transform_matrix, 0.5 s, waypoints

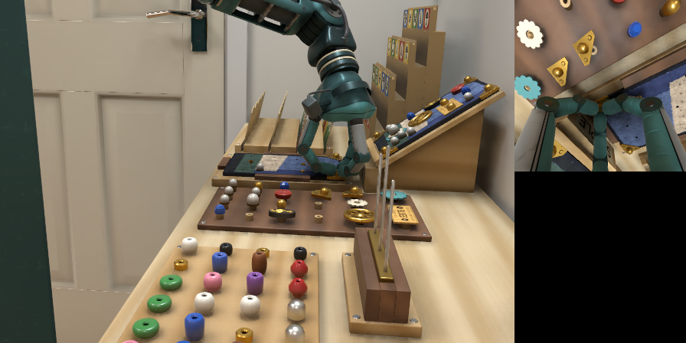R 366 -93 12, 1 -1 -100, 3 100 -1, 7, tips 0 -12 135, 11 6 135, -10 6 135. Base. Camera -111 -777 248, 42 86 -27, 90 -44 2
matrix: -1.000 0.028 0.014 0.366 0.028 1.000 -0.006 -0.093 -0.015 -0.005 -1.000 0.012; gripper: 0.007; thumb: 0.000 -0.012 0.135; index: 0.011 0.006 0.135; middle: -0.010 0.006 0.135
base: 0.000 0.000 0.000

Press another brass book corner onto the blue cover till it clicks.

matrix: -1.000 0.028 0.005 0.366 0.028 1.000 0.001 -0.093 -0.005 0.001 -1.000 0.015; gripper: 0.000; thumb: 0.000 -0.013 0.135; index: 0.010 0.006 0.135; middle: -0.009 0.005 0.136
